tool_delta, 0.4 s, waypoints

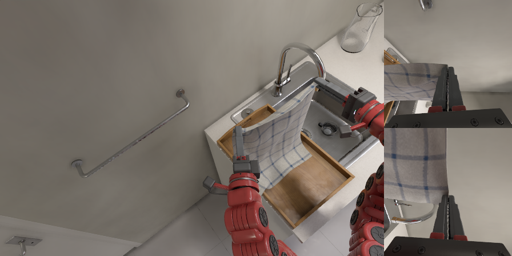R 252 578 446, -51 15 85, -3 -99 15, 2. L 12 577 313, 2 14 99, 1 -99 14, 2. Camera 1924, -17 85 50, 98 20 0

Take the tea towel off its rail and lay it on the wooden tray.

R495403631521497506498 L561398613524514511498
